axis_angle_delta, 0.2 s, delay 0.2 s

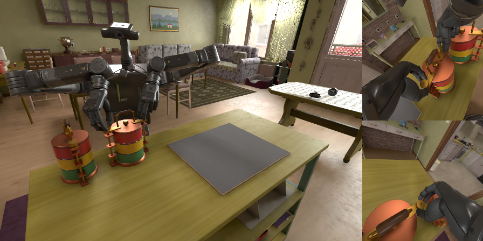R 507 -129 185, 11 17 -98, 84 -54 0, 21, tips 14 29 125, 25 65 126, 6 64 125, -10 42 56, -22 42 51. L 448 18 184, -6 -20 -98, -96 29 0, 21, tips 16 -29 124, 25 -65 125, 6 -66 126, -10 -42 57, -22 -41 52. Base. Camera 1186 -70 508, -85 30 -43, 33 94 1

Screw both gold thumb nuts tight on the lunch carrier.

right position: 0.1 0.2 0.0; rotation: 0.00 0.00 1.00 27.1; gripper: 3.1; thumb: 0.0 -0.6 0.0; index: 0.0 0.7 0.0; middle: 0.0 0.7 0.0; ring: 0.0 -0.1 0.2; little: 0.0 -0.1 0.2
left position: 0.1 0.1 0.0; rotation: 0.00 0.03 1.00 23.4; gripper: 3.1; thumb: 0.0 0.6 0.0; index: 0.0 -0.7 0.0; middle: 0.0 -0.5 0.0; ring: 0.0 0.1 0.2; little: 0.0 0.1 0.2
base: 0.0 0.0 0.0
